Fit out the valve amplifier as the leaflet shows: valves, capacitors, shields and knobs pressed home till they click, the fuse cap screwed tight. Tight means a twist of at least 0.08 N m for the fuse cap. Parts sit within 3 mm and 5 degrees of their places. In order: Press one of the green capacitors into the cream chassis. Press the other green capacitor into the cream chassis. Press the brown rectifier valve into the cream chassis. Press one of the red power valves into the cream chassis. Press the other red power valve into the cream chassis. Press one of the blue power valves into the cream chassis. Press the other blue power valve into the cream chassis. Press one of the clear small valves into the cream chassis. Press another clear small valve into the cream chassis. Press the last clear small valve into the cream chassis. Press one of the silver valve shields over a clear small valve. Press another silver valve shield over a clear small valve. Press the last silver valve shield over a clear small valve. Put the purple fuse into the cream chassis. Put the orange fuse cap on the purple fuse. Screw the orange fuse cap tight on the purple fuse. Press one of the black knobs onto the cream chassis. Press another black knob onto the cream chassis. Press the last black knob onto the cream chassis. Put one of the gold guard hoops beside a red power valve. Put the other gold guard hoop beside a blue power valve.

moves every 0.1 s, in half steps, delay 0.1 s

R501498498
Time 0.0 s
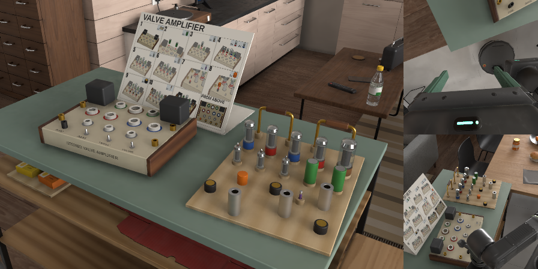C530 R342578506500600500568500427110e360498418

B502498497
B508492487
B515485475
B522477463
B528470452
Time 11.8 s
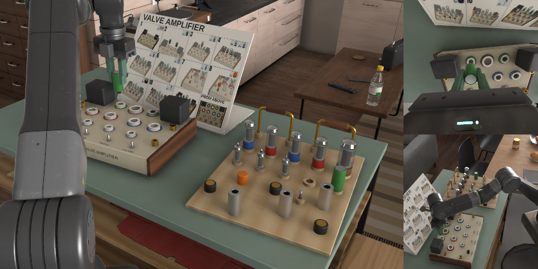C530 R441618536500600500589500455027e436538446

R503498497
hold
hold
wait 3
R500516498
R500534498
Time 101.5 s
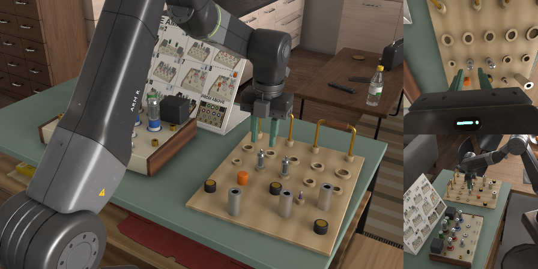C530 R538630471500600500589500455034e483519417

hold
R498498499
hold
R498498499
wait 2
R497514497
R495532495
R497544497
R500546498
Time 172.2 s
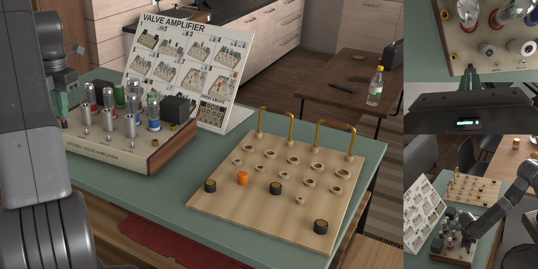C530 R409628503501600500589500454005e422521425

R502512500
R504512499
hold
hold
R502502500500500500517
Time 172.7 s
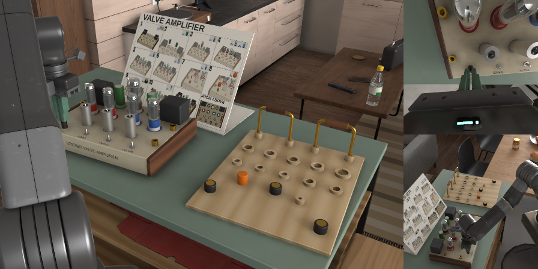C530 R409631503500600500589500454005e421522426

hold
hold
hold
hold
hold
R503494497
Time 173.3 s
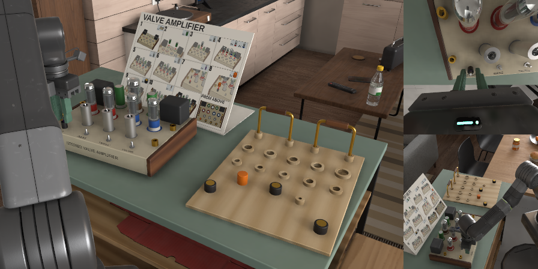C530 R409632503501600500589500454022e421522427

R505478495
R512464491
R534462478500496500500
R557470462500492500518
R575486451500488500500
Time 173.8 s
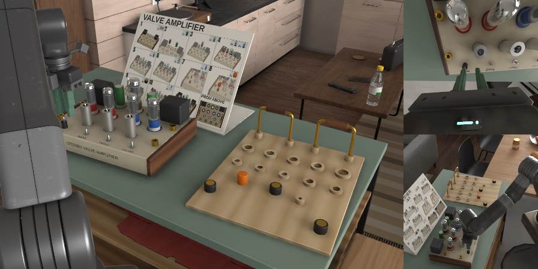C530 R414625500501600500590500456022e424518423

R587500444500486500500
R593506443500484500500
R596506444500484500500
R597508448498484500500
R597508450498484500500
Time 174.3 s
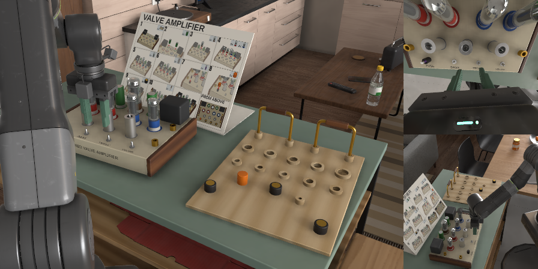C530 R441626484500600500596500471040e438509412

R598508452500484500500
R600508454500484498500
R600508456500486498500
R599508460500486500500
R602508461500484500500
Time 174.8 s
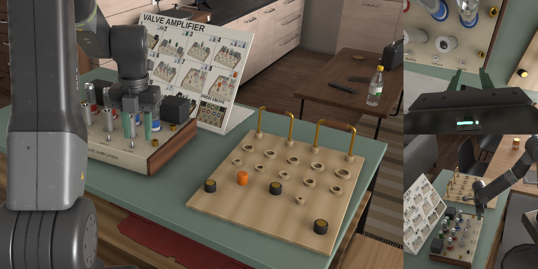C530 R465628473500600500599500484040e447506408

R602510463500484498500
R603510465500484498500
R603510467500484498500
R604510471500484498500
R605512473500484498500
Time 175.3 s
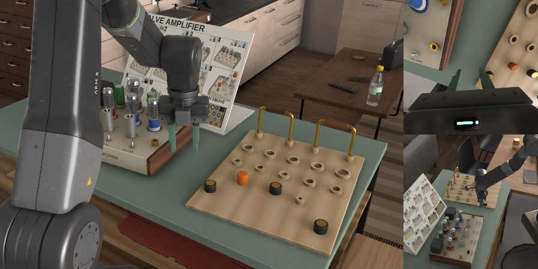C530 R493631463500600500600500499040e459507407

R603514476500486500500
R600516478500486500500
R588518483500486498500
R571518487500490498500
R547516491
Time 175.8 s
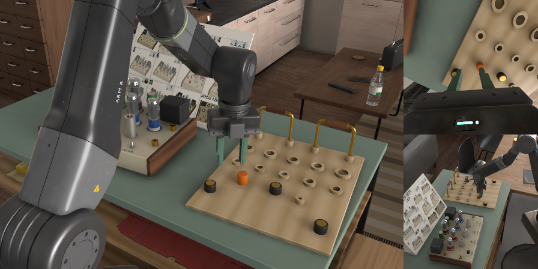C530 R520636458500600500599500513040e474511410

R529516493
R512508497
hold
hold
R500500498
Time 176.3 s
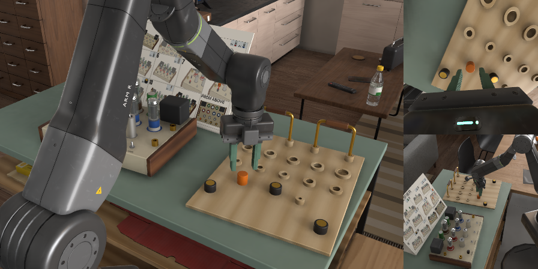C530 R525638457500600500599500514040e479514412

R500502498
R500510498502498500500
R498520500
R498528500
R498530500
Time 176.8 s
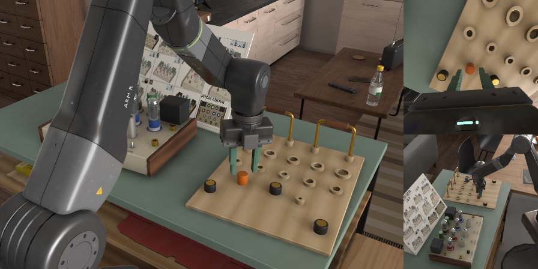C530 R525642457500600501599500515040e479515413

R498526499
R500518498
R500508498
hold
hold
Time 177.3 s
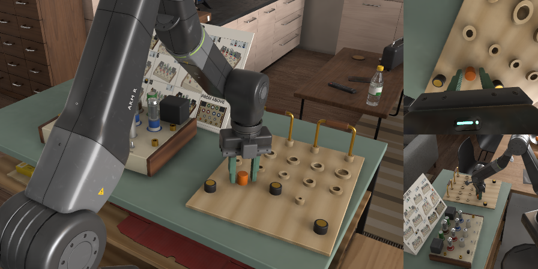C530 R525647457500600501599500515040e481518416

R500498498500500500460
hold
hold
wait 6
R498498499
R496498499
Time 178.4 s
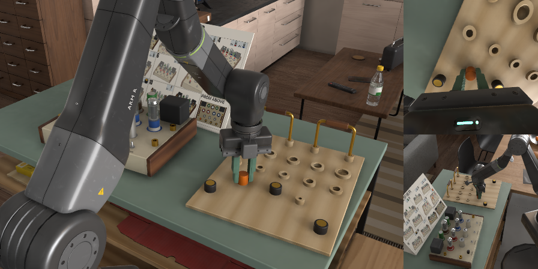C530 R525647457500600501599500515024e481518416

hold
hold
hold
R496480499
R489462498
R476450502500498500500
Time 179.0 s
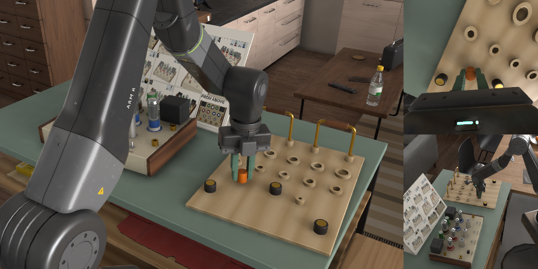C530 R524644457500600501599500515024e481517416

R460448503500494500500
R440448508500490500500
R424454510500488500500
R413460514500486500500
R406466518500486500500
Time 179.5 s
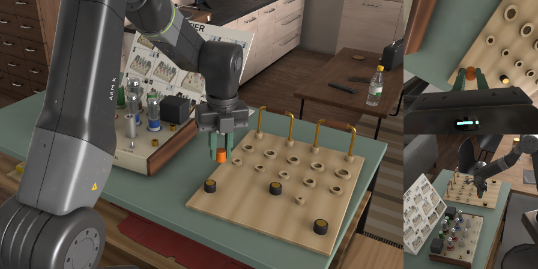C530 R509631460501600501597499523024e469509408

R402472519500486500500
R402476521500486502500
R401480526500484502500
R402482527500484502500
R402484529500486502500
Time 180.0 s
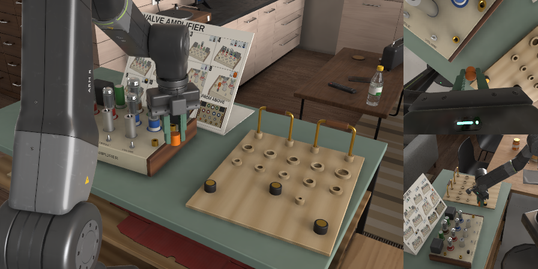C530 R482625466501600500593499536024e456505403

R403488531500486500500
R403490533500484500500
R404490537500484502500
R406490539500486502500
R406492539500486502500
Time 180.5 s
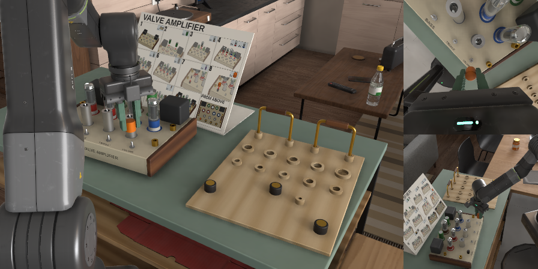C530 R455622476501600500587499549024e445505404

R407494543500486502500
R408494545500484500500
R408494546500484500500
R411494548500486502500
R415496549500486502500
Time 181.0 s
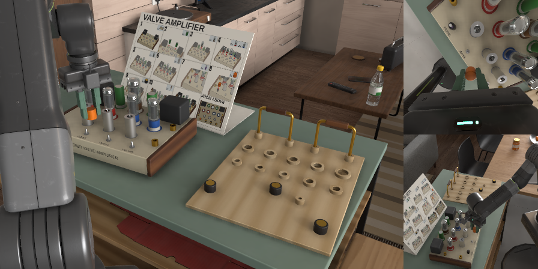C530 R429620489501600500579499561024e434509411

R419500548500486502500
R428502544500488502500
R443506536500490500500
R462508523
R478510513
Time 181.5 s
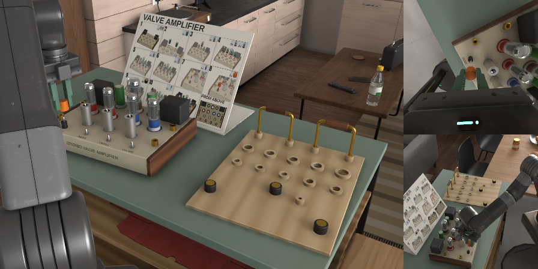C530 R410621501501600500572500569024e424517421

R491506506502500501500
hold
hold
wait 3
R506498499
hold
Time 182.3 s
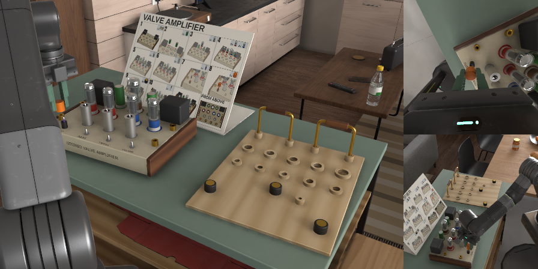C530 R408622503500600501572499569024e422519422

hold
hold
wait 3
R504512499
R506526501
R506532501
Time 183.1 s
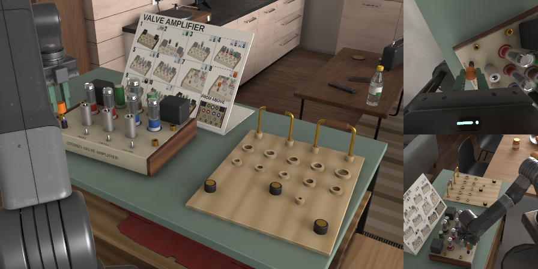C530 R408624503501600500572499569024e422519423

R504532499500502502500
R502524500
R502516500500500500500
R501512498
R501512498
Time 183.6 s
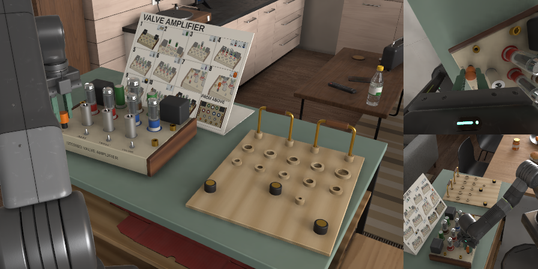C530 R409631503500600500572500569024e421522426

hold
hold
R501504498
R501498498
R501496498
hold
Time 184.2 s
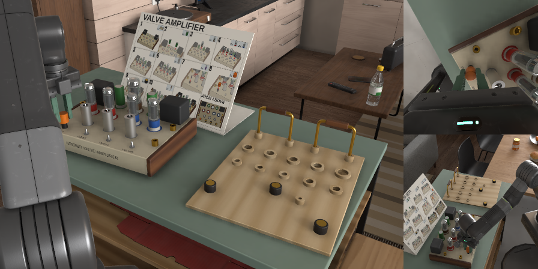C530 R409631503500600500572500569024e421522426

R501500498
R501504498
R501508498
R501510498
hold
hold
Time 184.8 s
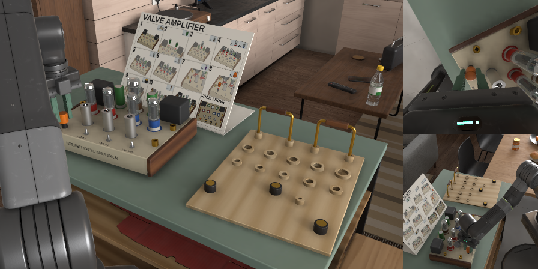C530 R409631503500600501572499569024e421522426

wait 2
R501508498
hold
R500506498
R502506500
hold
R504504499
R503504497
R503502497
R503500497
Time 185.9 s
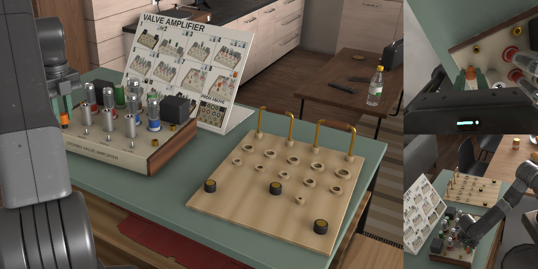C530 R409632503500600500572500569024e421522427

R503502497
R503506497
R501508498498500500500
hold
hold
hold
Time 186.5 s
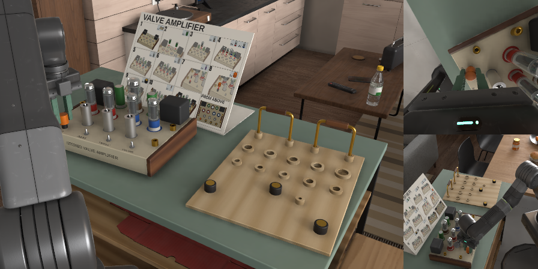C530 R409632503500600500572500569024e421522427

R501506498
hold
hold
R501504498
hold
hold
R500506500
R502506500
R504504499500500502500
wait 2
R503506497
R503504495
hold
R501506496
R501506494
